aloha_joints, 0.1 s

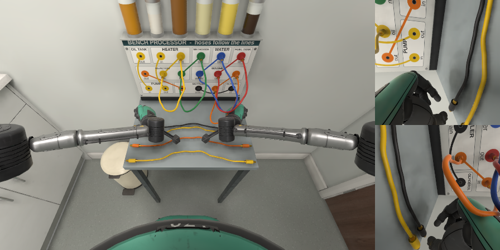R joints 62 38 -98 96 2 -86 59, 516 -232 40, 16 -70 -70, 99 13 9, 10, tips 15 29 124, 15 65 125, 7 43 74, -10 40 66, -21 39 60. L joints 59 35 -95 96 1 -88 57, 512 206 41, 16 69 -70, -99 14 -8, 10, tips 15 -29 124, 15 -65 125, 7 -43 74, -10 -40 66, -21 -39 60. Torso joints 310. Base. Head 0 50. Camera 103 0 577, 59 0 -80, 0 -100 0
[1.038, 0.618, -1.652, 1.670, 0.010, -1.537, 0.992, 0.11, 0.015, -0.029, 0.124, 0.015, -0.065, 0.125, 0.007, -0.043, 0.074, -0.010, -0.040, 0.066, -0.021, -0.039, 0.060, 1.087, 0.669, -1.713, 1.675, 0.033, -1.498, 1.037, 0.11, 0.015, 0.029, 0.124, 0.015, 0.065, 0.125, 0.007, 0.043, 0.074, -0.010, 0.040, 0.066, -0.021, 0.039, 0.060, 0.310, 0.000, 0.000, 0.000, 0.002, 0.872]

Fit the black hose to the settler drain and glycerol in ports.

[1.014, 0.603, -1.655, 1.630, -0.012, -1.517, 1.023, 0.10, 0.015, -0.028, 0.124, 0.015, -0.064, 0.125, 0.006, -0.043, 0.074, -0.010, -0.040, 0.065, -0.021, -0.039, 0.059, 1.068, 0.655, -1.716, 1.631, 0.018, -1.464, 1.051, 0.11, 0.015, 0.029, 0.124, 0.015, 0.065, 0.125, 0.006, 0.044, 0.074, -0.010, 0.040, 0.066, -0.021, 0.039, 0.060, 0.310, 0.000, 0.000, 0.000, 0.002, 0.872]
